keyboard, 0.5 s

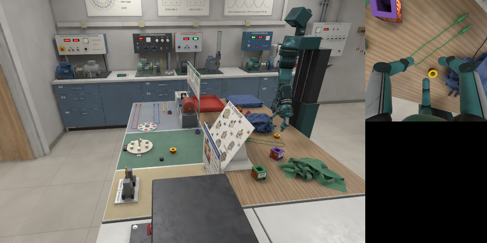R 626 620 1228, -15 99 2, -11 -4 99, 60, tips 0 -38 152, 33 19 153, -33 19 153. Base. Camera 752, 0 42 91, 100 1 0

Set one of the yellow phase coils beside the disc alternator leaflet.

> d35 f50 w65 q17 l7
